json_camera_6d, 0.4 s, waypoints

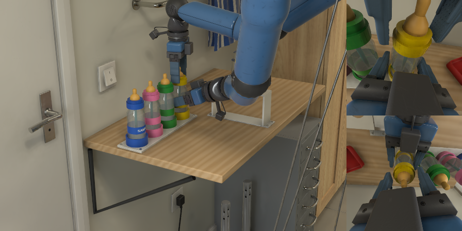R 18 -129 1888, 2 93 37, -30 36 -88, 62. L 18 -53 1921, -74 16 65, 59 -31 75, 68. Base. Camera 731, -2 -93 -37
{"right": {"position": [0.018, -0.129, 1.888], "rotation": [0.952, 0.094, -0.291, -0.305, 0.358, -0.882], "gripper": 0.062}, "left": {"position": [0.018, -0.053, 1.921], "rotation": [-0.323, -0.937, -0.134, 0.590, -0.310, 0.746], "gripper": 0.068}, "base": [0.000, 0.000, 0.000]}

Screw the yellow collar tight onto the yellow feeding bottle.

{"right": {"position": [0.044, -0.164, 1.881], "rotation": [0.954, 0.090, -0.286, -0.299, 0.357, -0.885], "gripper": 0.062}, "left": {"position": [0.043, -0.058, 1.899], "rotation": [-0.325, -0.936, -0.135, 0.583, -0.311, 0.750], "gripper": 0.068}, "base": [0.000, 0.000, -0.001]}
